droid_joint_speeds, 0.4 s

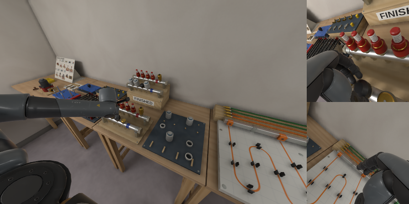R joints 75 138 -42 133 121 -69 27, 401 -364 404, -1 0 -100, 100 0 -1, 96, tips 17 -13 122, 29 106 123, 6 107 125, -18 107 121. L joints 70 107 -91 128 56 -64 100, 496 437 114, -6 -7 -100, -65 -75 9, 38, tips 16 -19 124, 26 -74 124, 6 -74 124, -13 -40 67. Torso joints 664. Base. Head 22 36. Camera 131 33 575, 75 30 -58, 37 -93 0

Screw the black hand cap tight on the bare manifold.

[0.00, 0.00, 0.01, 0.00, 0.00, -0.01, 0.00, 0.00, 0.000, 0.000, 0.000, 0.000, 0.000, 0.000, 0.000, 0.000, 0.000, 0.000, 0.000, 0.000, 0.31, -0.62, -0.04, -0.49, 0.83, -1.18, 1.82, 0.60, 0.000, 0.000, 0.000, 0.000, 0.000, 0.000, 0.000, 0.000, 0.000, 0.000, 0.000, 0.000, -0.002, 0.000, 0.000, 0.000, 0.00, 0.00]
